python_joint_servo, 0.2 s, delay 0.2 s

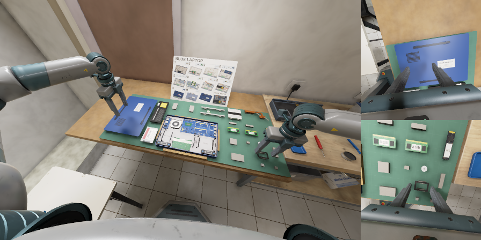R joints 98 74 -115 129 -99 75 -115, 428 -389 50, 0 0 -100, -14 -99 0, 64. L joints 93 57 -97 99 -89 86 -57, 606 381 119, 0 0 -100, 99 -15 0, 76. Torso joints 729. Base. Camera 132 6 601, 65 5 -76, 8 -100 0
right.servo_j([1.702, 1.288, -1.999, 2.258, -1.735, 1.312, -2.013])
right.gripper.move(0.064)
left.servo_j([1.628, 0.992, -1.693, 1.724, -1.552, 1.494, -0.987])
left.gripper.move(0.076)
torso.move(0.729)
base.move(0.000, 0.000, 0.000)

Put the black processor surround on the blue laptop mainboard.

right.servo_j([1.661, 1.281, -2.011, 2.245, -1.776, 1.277, -2.009])
